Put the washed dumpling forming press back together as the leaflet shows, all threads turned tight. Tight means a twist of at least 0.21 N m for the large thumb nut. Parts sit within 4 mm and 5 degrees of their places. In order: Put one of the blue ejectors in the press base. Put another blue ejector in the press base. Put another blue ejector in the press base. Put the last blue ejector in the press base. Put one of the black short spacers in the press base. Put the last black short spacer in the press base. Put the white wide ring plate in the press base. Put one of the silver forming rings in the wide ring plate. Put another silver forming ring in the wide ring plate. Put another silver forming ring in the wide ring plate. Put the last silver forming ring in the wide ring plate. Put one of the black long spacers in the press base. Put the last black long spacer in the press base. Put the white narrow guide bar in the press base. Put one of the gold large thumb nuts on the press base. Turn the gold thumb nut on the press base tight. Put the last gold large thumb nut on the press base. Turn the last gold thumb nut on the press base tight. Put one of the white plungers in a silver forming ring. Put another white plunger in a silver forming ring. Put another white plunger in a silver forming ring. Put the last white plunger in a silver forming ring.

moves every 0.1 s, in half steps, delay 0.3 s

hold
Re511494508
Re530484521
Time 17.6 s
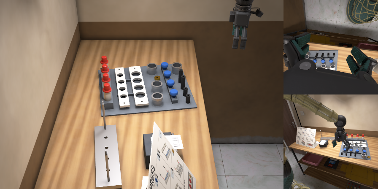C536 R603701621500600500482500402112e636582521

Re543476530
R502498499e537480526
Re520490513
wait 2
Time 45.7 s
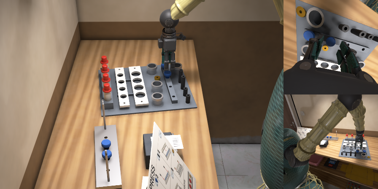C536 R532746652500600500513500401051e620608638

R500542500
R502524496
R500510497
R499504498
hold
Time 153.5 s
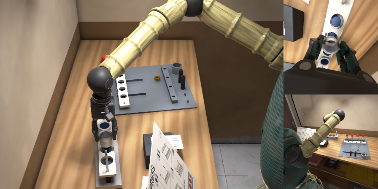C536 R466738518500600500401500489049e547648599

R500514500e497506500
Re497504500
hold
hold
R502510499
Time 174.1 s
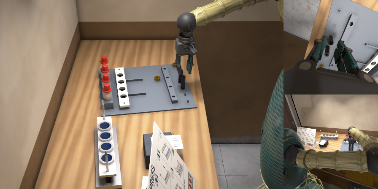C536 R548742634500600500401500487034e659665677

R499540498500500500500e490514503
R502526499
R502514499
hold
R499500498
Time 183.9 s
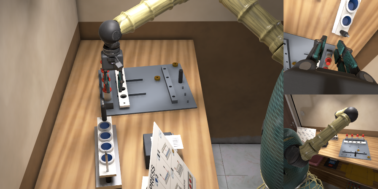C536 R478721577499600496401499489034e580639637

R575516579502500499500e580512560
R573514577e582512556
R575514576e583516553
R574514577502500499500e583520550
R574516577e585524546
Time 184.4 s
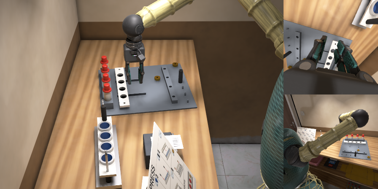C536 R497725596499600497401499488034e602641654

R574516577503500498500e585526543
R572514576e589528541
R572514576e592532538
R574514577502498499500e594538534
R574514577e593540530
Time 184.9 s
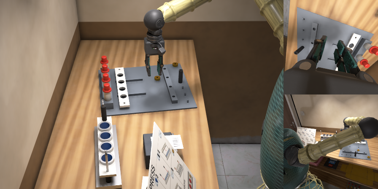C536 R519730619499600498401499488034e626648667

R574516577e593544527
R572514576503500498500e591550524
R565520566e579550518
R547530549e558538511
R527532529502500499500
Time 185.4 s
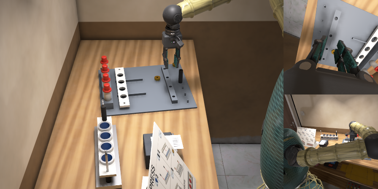C536 R540734640499600499401499487034e653661676

R511524512
R504516502
R500510500
R499504498
hold
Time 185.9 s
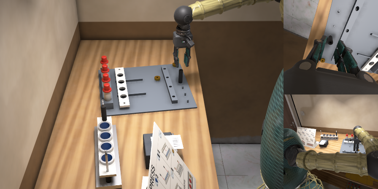C536 R547741647500600499401500487034e662667677

hold
hold
hold
R499498498
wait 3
R499526498500500500497
R499550498
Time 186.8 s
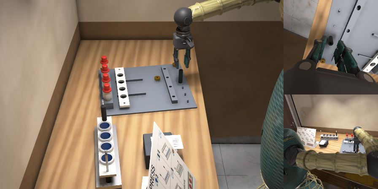C536 R547742647500600500401500487034e661667677

R500554500
R500540500501500502500
R499524498
R500512497
hold
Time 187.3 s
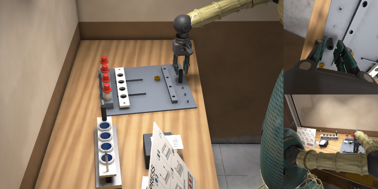C536 R547752648500600500401500487031e659669678

hold
R499500498500500500469
Re500508503
hold
hold
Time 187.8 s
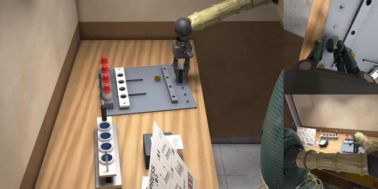C536 R547754647500600500401500487023e659669678

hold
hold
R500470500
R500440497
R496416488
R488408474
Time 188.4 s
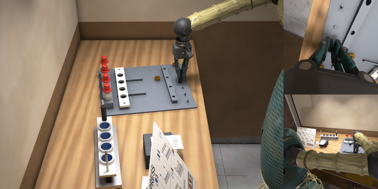C536 R547754647500600500401500487015e660670678

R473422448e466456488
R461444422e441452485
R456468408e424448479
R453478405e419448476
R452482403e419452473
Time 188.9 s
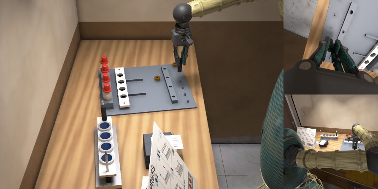C536 R543733639499600500401500487016e654659675

R452482403e420456470
R452482401e416458466
R452482401e415458461
R451482402498502501500e417460457
R452482403e418464454
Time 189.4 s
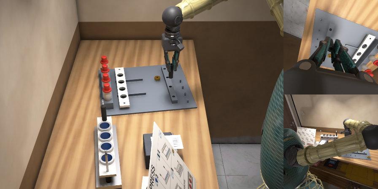C536 R530727614500600501401500487015e631645667

R452482403e417468450
R452482403e419468446
R451482402e421470442
R454484402e423474441
R452482403e425478437
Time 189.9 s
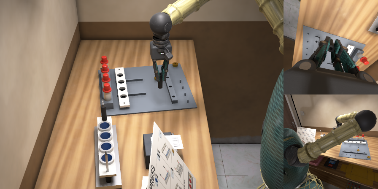C536 R516721587500600501401500488015e608635654

R452482403e428480434
R451482402e429484433
R452482403e433484431
R452482403e434486427
R453482405e437490427
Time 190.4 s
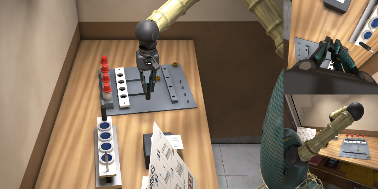C536 R503716561500600501401500488015e587628636

R453482405e440492425
R455482404e444494422
R454482402498502501500e444498419
R452482403e447500417
R453484405e450502415
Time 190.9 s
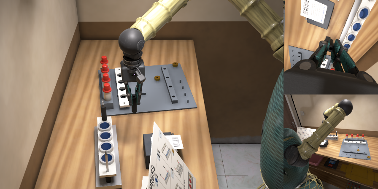C536 R490711535500600501401500488015e570626615

R453482405e452504413
R452480403e455508411
R456486408e459510413
R463500425e466514428
R473514445e473516448
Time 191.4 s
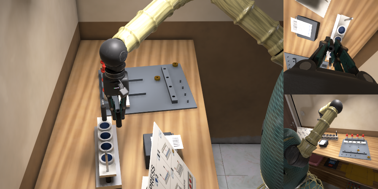C536 R475706506500600500401500489015e556627591

R485520471
R496518491
R500512500
R500508500
hold
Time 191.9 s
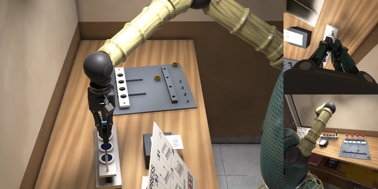C536 R468708493500600500401500489015e550630578

hold
hold
hold
hold
R501500502
hold
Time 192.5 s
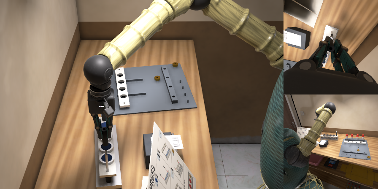C536 R468710493499600500401499489015e549630578

R501500502
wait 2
R501502484494500499500
R499506473490500497500
R499512478493500498500
R500516490e492514503
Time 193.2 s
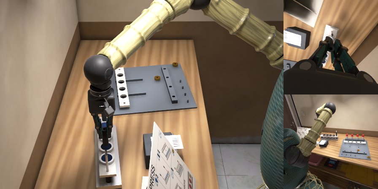C536 R468710493499600500401499489015e549631579

R502518499498500501500e493512508
R501516502e496508505
hold
R500504500
hold
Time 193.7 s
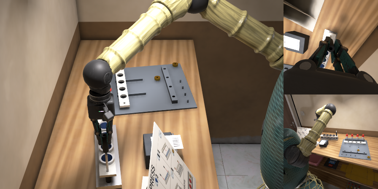C536 R468714489500600495401500489015e547634579

hold
R500508500
R500514500
R500518500
R500516500
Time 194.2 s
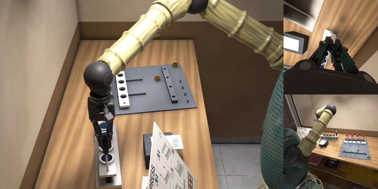C536 R468715489500600495401500489015e547634579

R500514500
R500518500
R500520500
hold
R498508501
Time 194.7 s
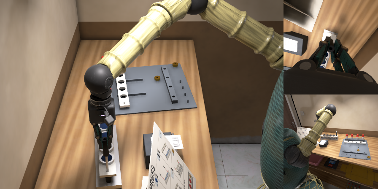C536 R468717489500600495401499489015e547635579

hold
R501500502
R500520500e494512502
R498542501e488522501
R500556500e486524498
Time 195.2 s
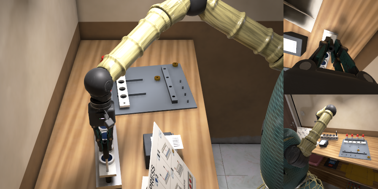C536 R469720489500600495401499489015e546636579

R501560502e487524500
R501554502e487524500
R498542501
R498528501
R501518502
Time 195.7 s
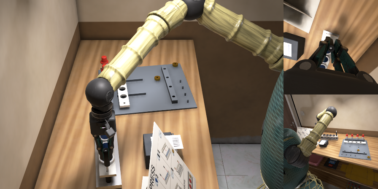C536 R468733489500600495401500488015e543642579

R501508502
hold
R498508501
hold
R500508503502500499512
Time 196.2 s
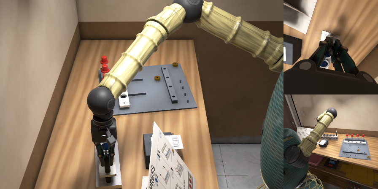C536 R468737489500600495401499488015e542643579

hold
R500504500500500500500
hold
R502492499
R499472498
R499446498e511480504
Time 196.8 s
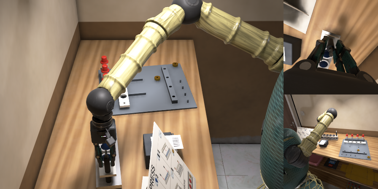C536 R468739490500600495401500489027e542644579

R502418499e516470505
R501402504e522460506
R501404524e527460519
R503420550500500500531e531466537
R503456580e531480557
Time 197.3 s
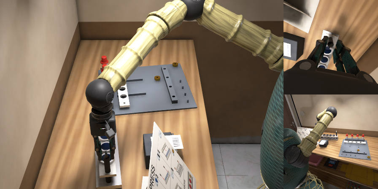C536 R468724490500600495401499489027e546637579

R503490600502500499500e529494571
R505510606e527502575
R504514605e527506575
R504516605e530508573
R505516606503500500500e531510571
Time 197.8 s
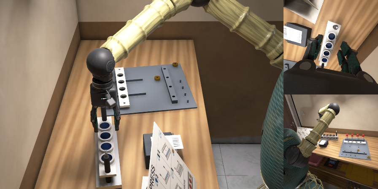C536 R469711509500600496401499489058e554632595

R504514608e533510567
R504514605e534510565
R504514605e534512562
R504514605e535512559
R505514606502498499500e535516559
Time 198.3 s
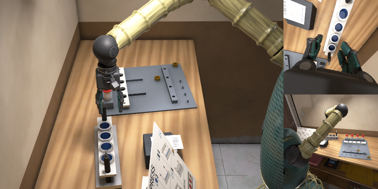C536 R471716538500600496401499489058e563635615

R505514606503498500500e535516556
R504516605e535518553
R504514605e536518551
R502514606e536518548
R504514608503500500500e535516543
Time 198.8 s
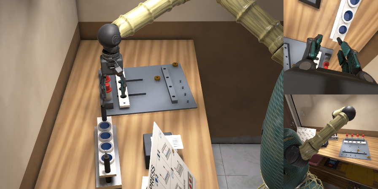C536 R473720567500600497401499488058e573639631

R505514606e534520542
R506514604e533520540
R504514605e532520539
R502514606e531520534
R504516605503500500500e529522531
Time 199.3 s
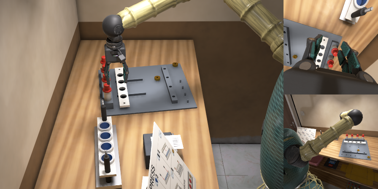C536 R474725599500600498401500487058e583645644

R504520602e526524531
R504534592e522528529
R504552582e512532523
R501562554e505532516
R499560528e497528510
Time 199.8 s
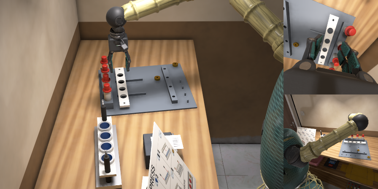C536 R476729625500600499401500487058e591651653

R500542510e496518505
R501524502e497510502
R502512499
R500506497
hold
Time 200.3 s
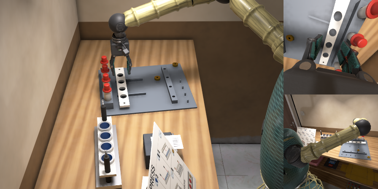C536 R476743636500600499401500487058e591658656

R500500497
hold
hold
hold
hold
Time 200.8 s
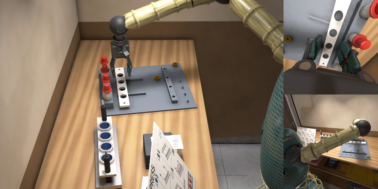C536 R476745636500600499401500487058e591658656

hold
R500498497
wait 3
R497522500502500499496
R497544500
R497560500e490528503
R500562500e492532506
R501552502e492524503
R502534499e496514501
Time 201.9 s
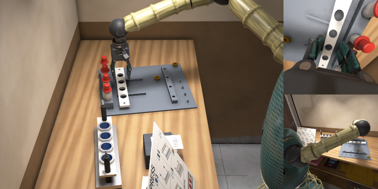C536 R476751635500600500401500487054e588661655

R500516497e498508501
R499506498
R500502500
hold
R500500500500500500460
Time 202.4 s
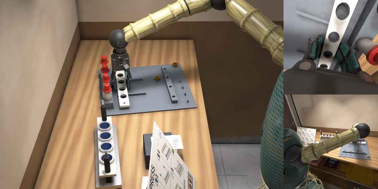C536 R476761636500600500401500487054e587665656

R500498500500500500460
R502500499500500500460
R500500497501500502490
R500500497500500500490
R500500500500500500490
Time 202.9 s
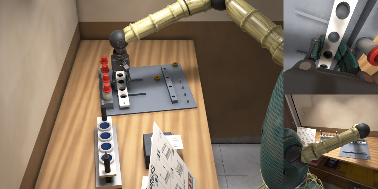C536 R476762636500600500401500487044e587665656

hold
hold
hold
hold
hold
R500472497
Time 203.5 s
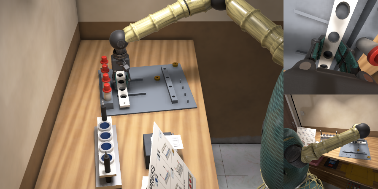C536 R476762636500600500401500487044e587665656

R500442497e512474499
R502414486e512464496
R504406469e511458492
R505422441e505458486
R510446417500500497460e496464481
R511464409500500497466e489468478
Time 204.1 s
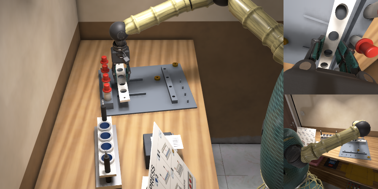C536 R477743631499600500401499487037e590658655

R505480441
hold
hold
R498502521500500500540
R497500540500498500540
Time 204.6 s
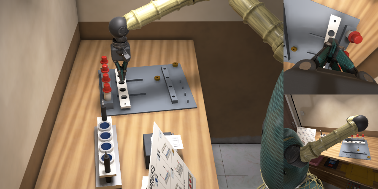C536 R478737616500600501401500487000e588651651

R496508561498498501540
R494522572498498501540e513528520
R495532556500500500521e505530516
R497534532500500500500
R498524511
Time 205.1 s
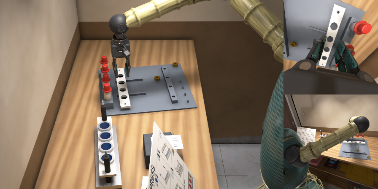C536 R477739629500600500401500486052e591654654

R501516502
R500508500
R500506500
hold
hold
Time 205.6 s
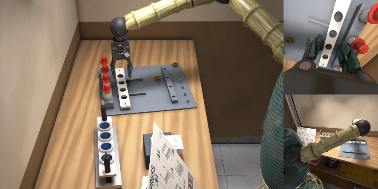C536 R477746633500600500401500486058e590658655

R499498498
hold
R499502498500500500496
R498520501
R498542504
R498560504500502500500e491530504
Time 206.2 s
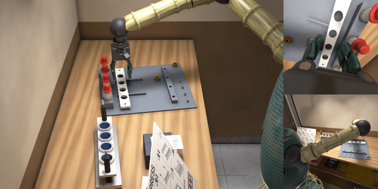C536 R477747633500600500401500486054e590658655

R500564500e492534506
R502550499
R502532499
R500516497
R502508499
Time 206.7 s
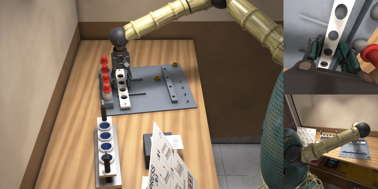C536 R476760634500600500401500487054e587664656

R500504500
hold
hold
R500498500500500500460
R500498500500500500460
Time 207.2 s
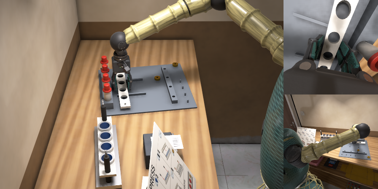C536 R476763634500600500401500487054e587665656

R500500500500500500460
R500500497500500500490
R500500497500500500490
R499500498500500500490
R500500500
hold
